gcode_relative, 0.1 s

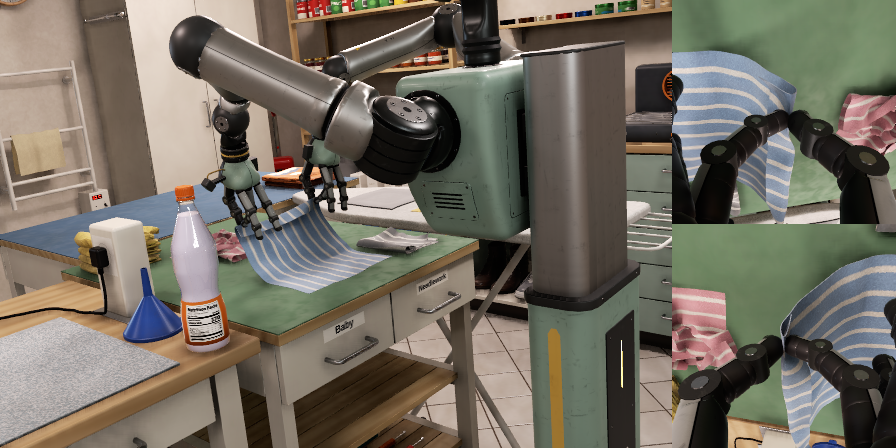R 623 -130 997, 21 13 -97, -98 1 -21, 0, tips 0 -9 144, 23 78 145, 0 7 145, -23 78 145. L 615 109 999, 20 -14 -97, 98 -2 20, 0, tips 0 12 146, 23 -78 145, 0 -3 148, -23 -87 141. Base. Camera -604 1096 1347, 67 -70 -24, -74 -67 -10

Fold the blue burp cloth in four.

T1 G91 G1 X-2.8 Y0.4 Z-1.0 A0.1 B0.2 C0.0 S0.0
T2 G91 G1 X-3.0 Y-0.1 Z-0.4 A0.0 B0.0 C0.0 S0.4
